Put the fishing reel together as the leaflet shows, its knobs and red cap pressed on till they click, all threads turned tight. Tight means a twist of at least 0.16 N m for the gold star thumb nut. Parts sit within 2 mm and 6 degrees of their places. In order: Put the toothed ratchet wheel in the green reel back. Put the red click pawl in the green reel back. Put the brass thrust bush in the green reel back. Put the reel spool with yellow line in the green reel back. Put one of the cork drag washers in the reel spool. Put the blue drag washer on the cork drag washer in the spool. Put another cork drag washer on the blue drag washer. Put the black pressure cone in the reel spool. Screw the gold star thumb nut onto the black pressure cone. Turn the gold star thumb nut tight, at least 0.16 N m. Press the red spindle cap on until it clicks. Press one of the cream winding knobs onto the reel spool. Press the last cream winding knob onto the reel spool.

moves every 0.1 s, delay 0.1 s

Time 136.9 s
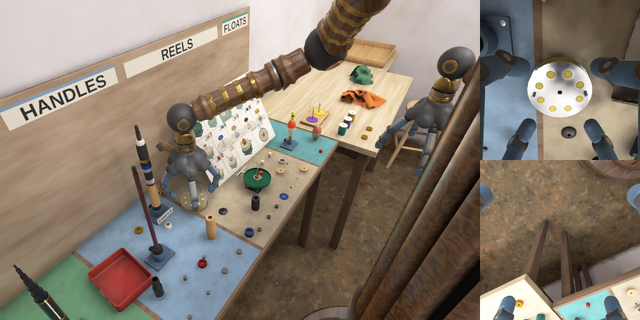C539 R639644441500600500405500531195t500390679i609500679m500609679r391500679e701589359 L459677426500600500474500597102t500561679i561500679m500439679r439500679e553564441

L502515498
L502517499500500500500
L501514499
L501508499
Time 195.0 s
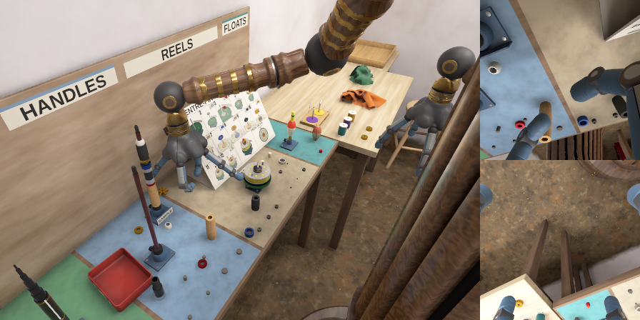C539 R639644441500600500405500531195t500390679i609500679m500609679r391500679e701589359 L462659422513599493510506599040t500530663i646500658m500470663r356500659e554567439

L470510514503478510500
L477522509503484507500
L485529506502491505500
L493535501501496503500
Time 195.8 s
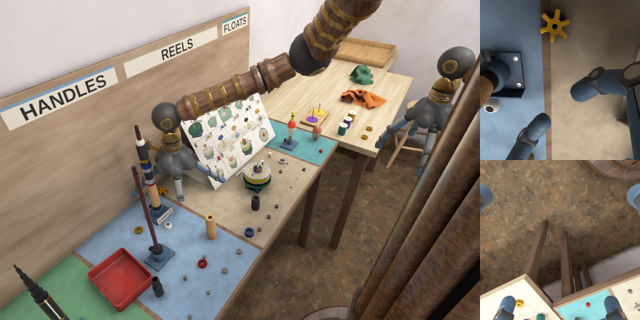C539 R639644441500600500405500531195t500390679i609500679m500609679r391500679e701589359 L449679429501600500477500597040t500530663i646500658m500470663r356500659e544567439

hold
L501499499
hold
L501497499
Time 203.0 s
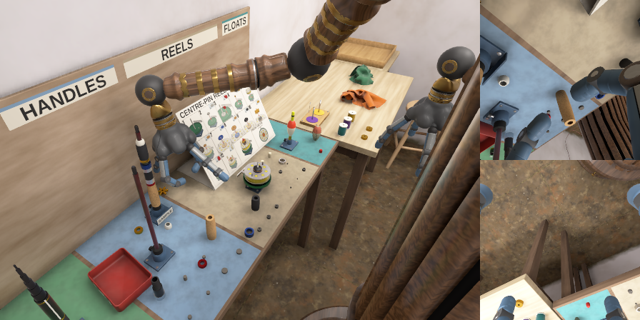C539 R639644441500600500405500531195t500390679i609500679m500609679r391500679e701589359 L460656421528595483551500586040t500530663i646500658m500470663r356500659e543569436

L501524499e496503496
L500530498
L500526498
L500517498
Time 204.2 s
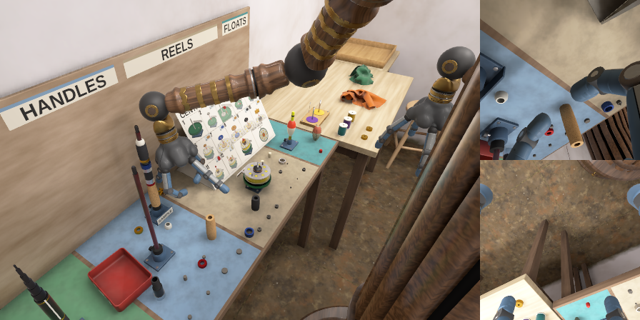C539 R638644441500600500405500531195t500390679i609500679m500609679r391500679e701589359 L460666420528595484551500586040t500530663i646500658m500470663r356500659e541572433

L501473499
L501480499
L500489499
hold
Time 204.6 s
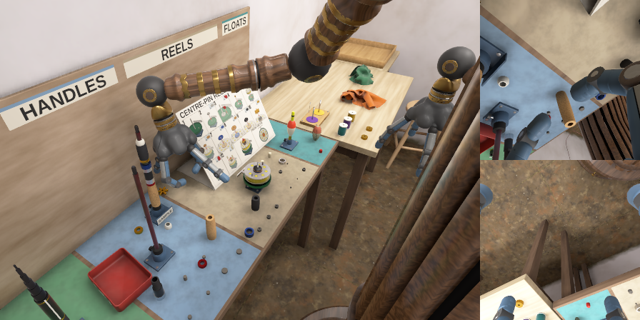C539 R639644441500600500405500531195t500390679i609500679m500609679r391500679e701589359 L460656420528595484551500586040t500530663i646500658m500470663r356500659e543570436

hold
hold
L499506499500500501500e500499501
L497513500501499503500
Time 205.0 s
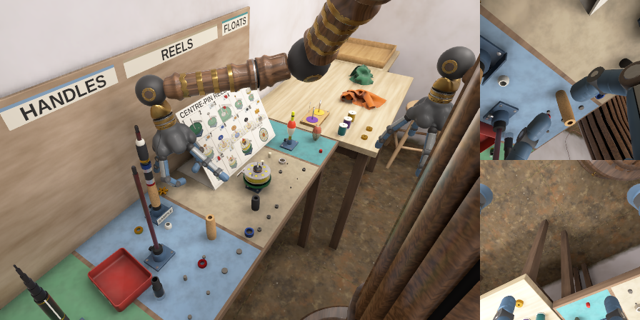C539 R639644441500600500405500531195t500390679i609500679m500609679r391500679e701589359 L460656420528595483551500586040t500530663i646500658m500470663r356500659e543570436

L495521502501499505500
L494526503501499506500
L494529503502498507500
L494529502502498507500
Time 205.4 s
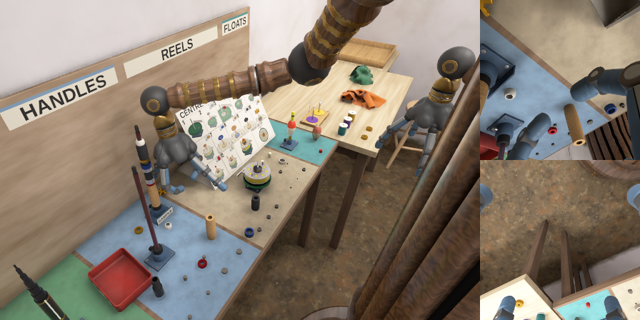C539 R639644441500600500405500531195t500390679i609500679m500609679r391500679e701589359 L457666422521596485549503587040t500530663i646500658m500470663r356500659e543571434

L495530501502499505500
L496529501502500504500
L498523500
L500516500e497502498
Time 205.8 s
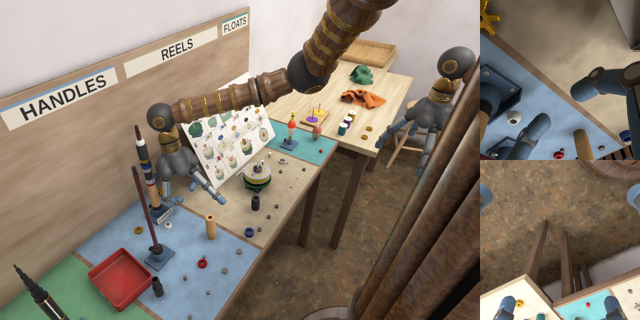C539 R639644441500600500405500531195t500390679i609500679m500609679r391500679e701589359 L455680423515598487548504588040t500530663i646500658m500470663r356500659e542575430

L501510499
L501505499
L502502498
L504500497
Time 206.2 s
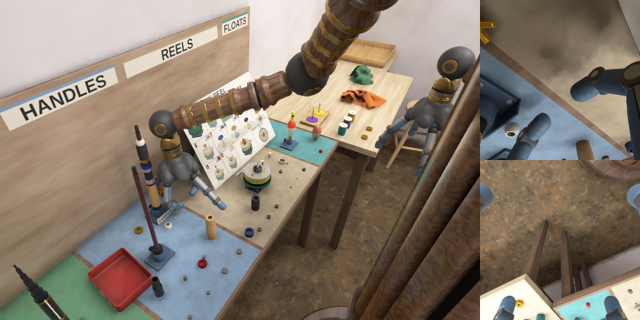C539 R639644441500600500405500531195t500390679i609500679m500609679r391500679e701589359 L455684423515598487548504588040t500530663i646500658m500470663r356500659e541576429

L507499496501500500500
L509499495
L511499494501500499500
L513499493502500499500
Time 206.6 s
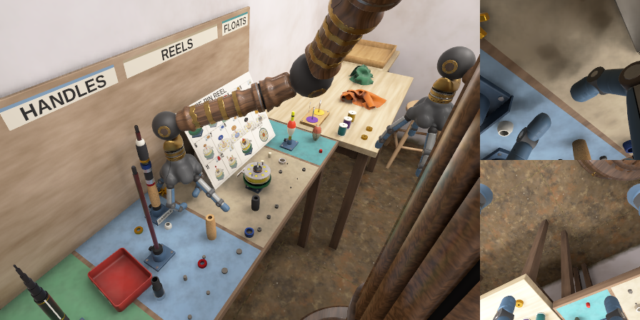C539 R639644441500600500405500531195t500390679i609500679m500609679r391500679e701589359 L458684421515598488548503588040t500530663i646500657m500470663r356500659e544577429

L515499492502500499500
L515499492
L515499492501500499500
L515499492502500498500
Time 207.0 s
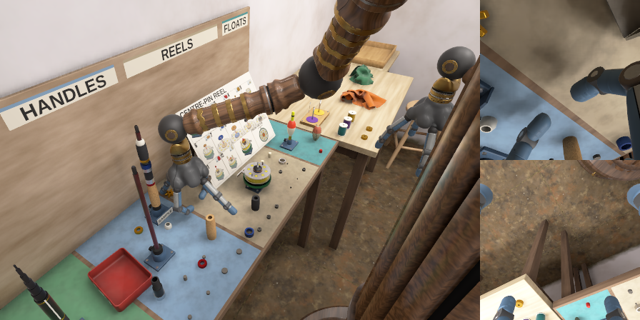C539 R639644441500600500405500531195t500390679i609500679m500609679r391500679e701589359 L464684419516598490548501588040t500530663i646500657m500470663r356500659e549577428

L515499492502501498500
L514499492
L514499492501500499500
L515499492502500499500
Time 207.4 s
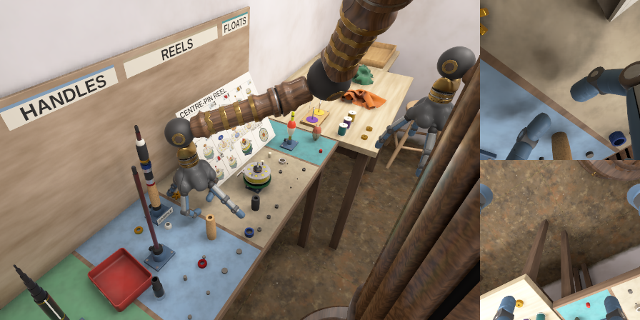C539 R639644441500600500405500531195t500390679i609500679m500609679r391500679e701589359 L471684416517598493549498587040t500530663i646500657m500470663r356500659e555578427

L513499494502500499500
L511499494501500499500
L509499495
L506499497501500499500
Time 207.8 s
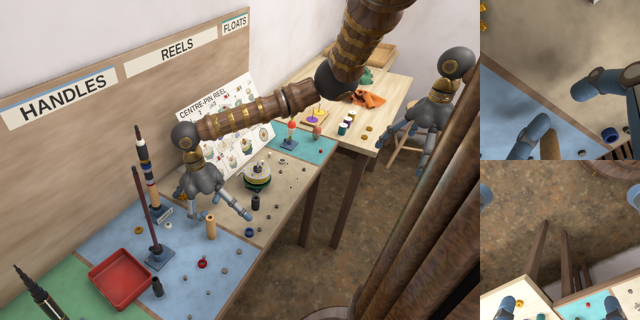C539 R639644441500600500405500531195t500390679i609500679m500609679r391500679e701589359 L476684413518598495549495587040t500530663i646500657m500470663r356500659e559578426

L502497499
L499493499
L499487499
L499484499
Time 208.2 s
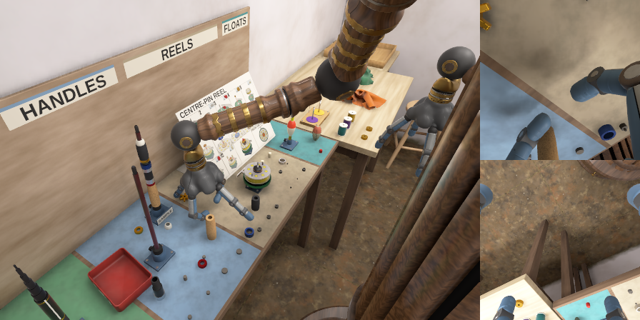C539 R639644441500600500405500531195t500390679i609500679m500609679r391500679e701589359 L476682413519598496549494587040t500530663i646500657m500470663r356500659e560578427

L500489499
hold
hold
hold
hold
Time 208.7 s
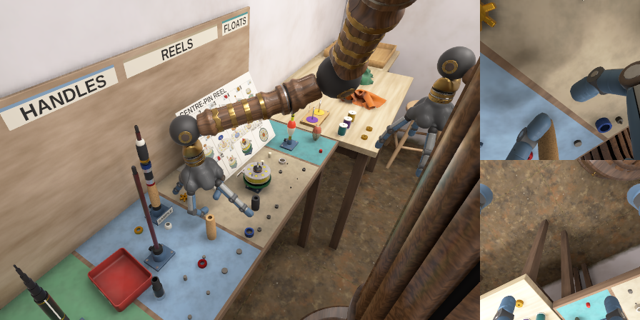C539 R639644441500600500405500531195t500390679i609500679m500609679r391500679e701589359 L476679413519598496549494587040t500530663i646500657m500470663r356500659e561577428

L502497503500497498500
L504494509500494496500
L506491516501489493500e486486517
L508490520502486491500e481483520
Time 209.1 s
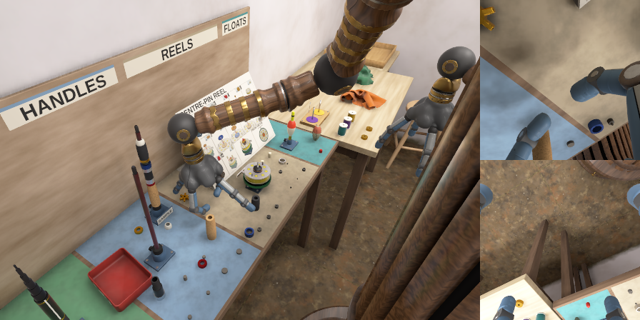C539 R639644441500600500405500531195t500390679i609500679m500609679r391500679e701589359 L477677416523597497543492590040t500530663i646500657m500470663r356500659e559576430

L507489523502484490500
L506489524502484490500
L505489524503485491500
L505491521504486492500
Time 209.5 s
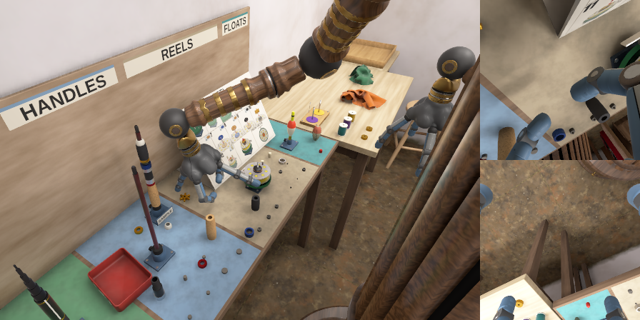C539 R638644441500600500405500531195t500390679i609500679m500609679r391500679e701589359 L481673427537593507518485597040t500530663i646500657m500470663r356500659e550568438

L503495516503489494500
L502500511503492495500
L501506505
L500509501
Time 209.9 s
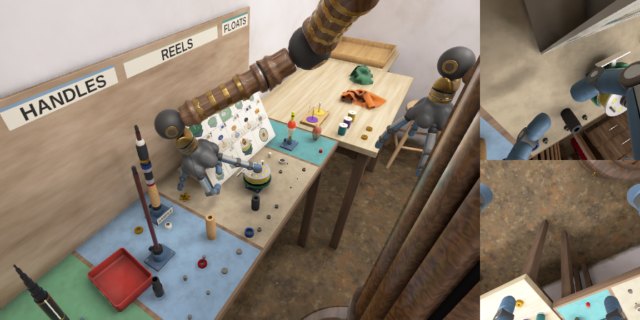C539 R639644441500600500405500531195t500390679i609500679m500609679r391500679e701589359 L482672434543589517502480598040t500530663i646500657m500470663r356500659e543564442

L500508499
L501505498
L502502497
L503500496
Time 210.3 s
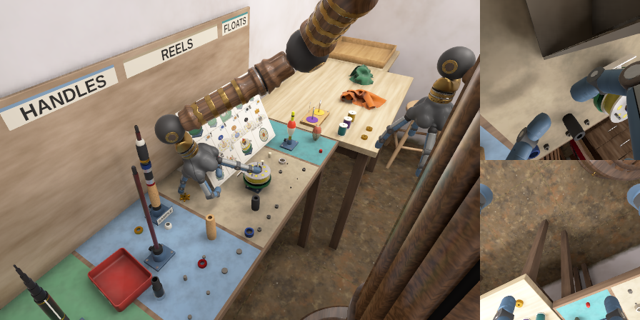C539 R639644441500600500405500531195t500390679i609500679m500609679r391500679e701589359 L482675434543588517502480598040t500530663i646500657m500470663r356500659e542565440

L504499493
L506499491
L508499488
L510499486
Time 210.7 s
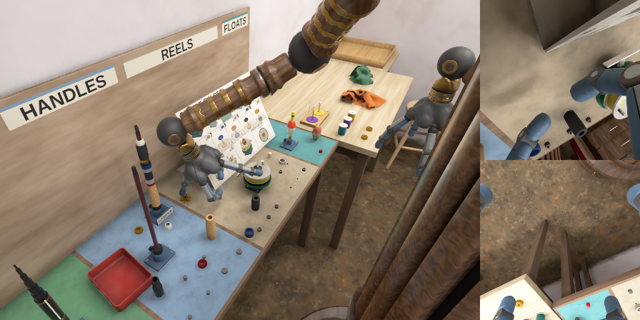C539 R639644441500600500405500531195t500390679i609500679m500609679r391500679e701589359 L484675432543589518502480598040t500530663i646500657m500470663r356500659e543566440

L511499486
L511499486
L511500486
L510500486
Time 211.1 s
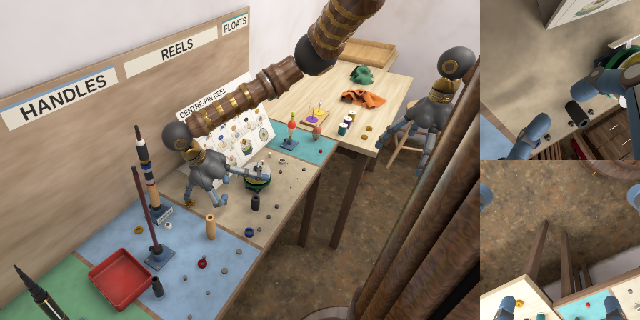C539 R639644441500600500405500531195t500390679i609500679m500609679r391500679e701589359 L488675426543589518502480598040t500530663i646500657m500470663r356500659e547567439

L509499487
L507499489
L506499491
L505499493e500498502
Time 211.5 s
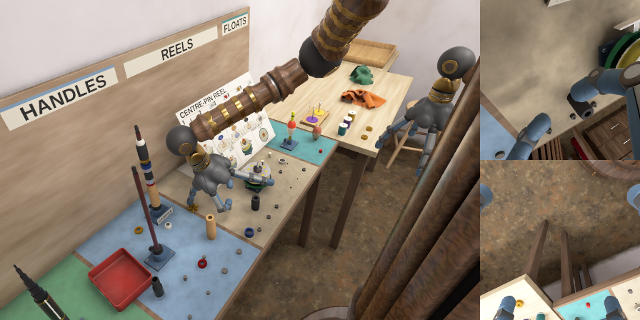C539 R639644441500600500405500531195t500390679i609500679m500609679r391500679e701589359 L492675421543589518502480598040t500530663i646500657m500470663r356500659e550568438

L502496497e499497503
L500493500
L499487501
L500484501
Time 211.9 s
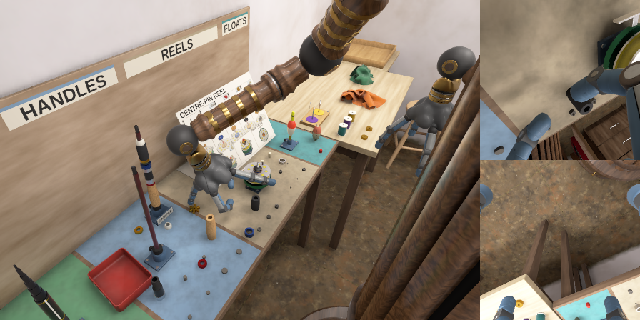C539 R639644441500600500405500531195t500390679i609500679m500609679r391500679e701589359 L492674420543589518502480598040t500530663i646500657m500470663r356500659e550567439

L500489500
L501496499
hold
hold
L498492499500501501500
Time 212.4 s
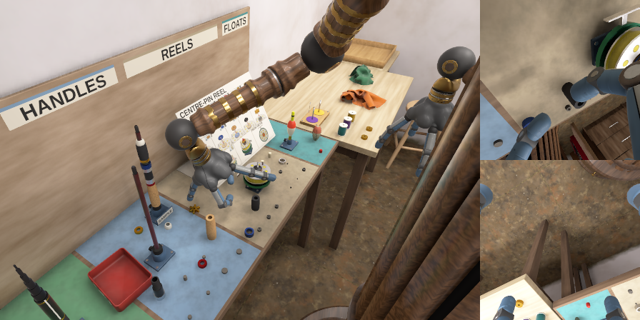C539 R639644441500600500405500531195t500390679i609500679m500609679r391500679e701589359 L492670421543589518502480598040t500530663i646500657m500470663r356500659e551566440

L493488500500503504500
L480497503500509511500
L467509504500515517500
L460515500499518519500
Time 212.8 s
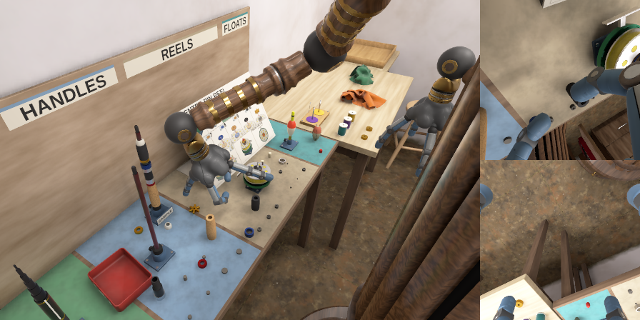C539 R639644441500600500405500531195t500390679i609500679m500609679r391500679e701589359 L487668421537592515510480598040t500530663i646500657m500470663r356500659e554566440

L459516496498519520500
L458515492497520520500
L461514491496519519500
L474514492497513514500
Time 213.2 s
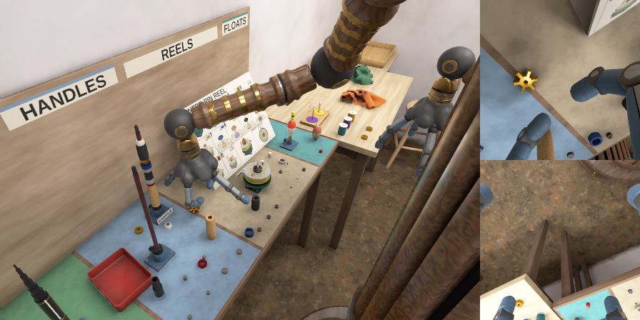C539 R638644441500600500405500531195t500390679i609500679m500609679r391500679e701589359 L469675420513599504541491591040t500530663i646500657m500470663r356500659e558574431

L487515496499506508500
L495510498500502504500
hold
hold
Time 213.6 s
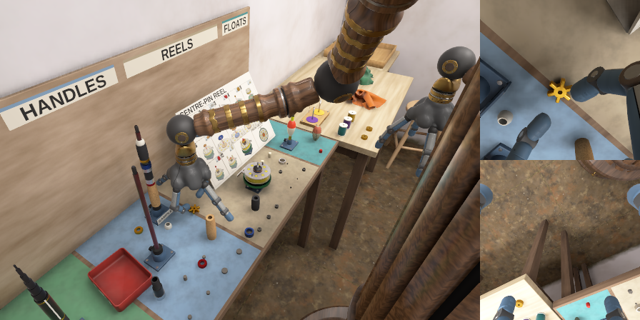C539 R639644441500600500405500531195t500390679i609500679m500609679r391500679e701589359 L461681418500600500553500585040t500530663i646500657m500470663r356500659e559579425

L501499498500500500500
L501500498
L501504498500499500500
L501509498500498500500
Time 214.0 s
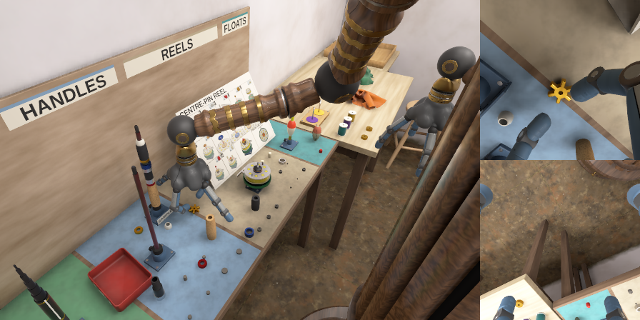C539 R639644441500600500405500531195t500390679i609500679m500609679r391500679e701589359 L461681418500600500553500585040t500530663i646500657m500470663r356500659e559579425

L501514498
L501517499500499500500
L501514499
L501508499
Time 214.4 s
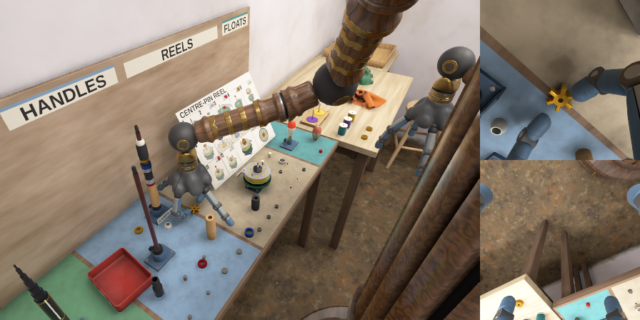C539 R639644441500600500405500531195t500390679i609500679m500609679r391500679e701589359 L461686417500600500552500586040t500530663i646500657m500470663r356500659e558580424

L500503499
hold
hold
Lt500497500m500502500r498500498
Lt500495500m500505500
